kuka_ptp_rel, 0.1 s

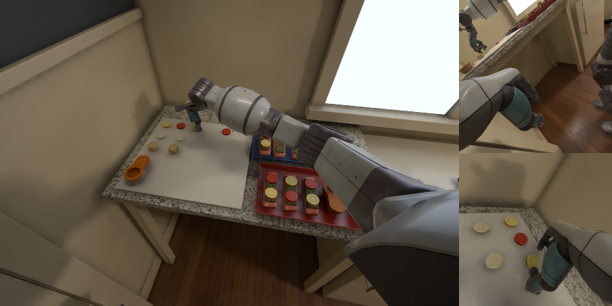R joints 64 31 -55 74 36 -63 36, 876 -210 935, 0 -1 -100, 100 0 0, 30, tips 24 23 135, 24 93 137, 8 54 92. L joints -29 29 8 130 61 -65 -56, 271 244 786, 5 -6 -100, -49 87 -8, 35, tips 22 -30 153, 30 -85 155, 6 -86 154. Torso joints 560. Base. Head -25 46. Camera 113 -34 1541, 63 -29 -72, -42 -91 0

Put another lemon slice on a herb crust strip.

R: PTP_REL {A1 -0.27, A2 -0.13, A3 -0.03, A4 -0.29, A5 -0.20, A6 0.40, A7 0.02}
L: GRIP(34.7)
